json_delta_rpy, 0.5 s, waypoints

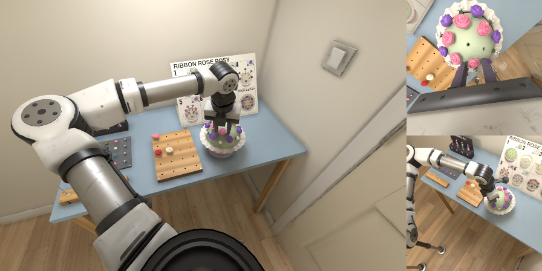R 695 -75 940, 16 -9 -98, -26 -96 5, 33. Base. Camera 250 -1 1377, 69 -1 -72, -1 -100 0

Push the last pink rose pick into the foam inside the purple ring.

{"arm": {"position": {"x": 5.4, "y": 54.3, "z": 24.1}, "rotation": {"roll": -0.3, "pitch": 7.3, "yaw": 14.1}, "grip": 0.34}, "base": {"forward": -0.1, "left": 0.0, "turn_left": 0.0}}
